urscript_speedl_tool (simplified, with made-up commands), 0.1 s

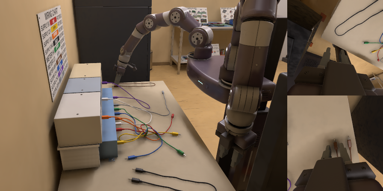R -176 578 1433, -31 95 -3, -9 0 100, 30. L 266 458 540, 7 98 19, -55 -12 82, 32. Base. Camera 1415, 1 43 90, 100 -1 0

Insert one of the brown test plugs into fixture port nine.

right: speedl(in_tool([-0.014, -0.002, 0.041, 0.00, 0.00, 0.00]), a=5)
right: rq_move(174)
left: speedl(in_tool([0.000, 0.000, 0.000, 0.00, 0.00, 0.00]), a=5)
left: rq_move(169)
set_base([0.000, 0.000, 0.00])
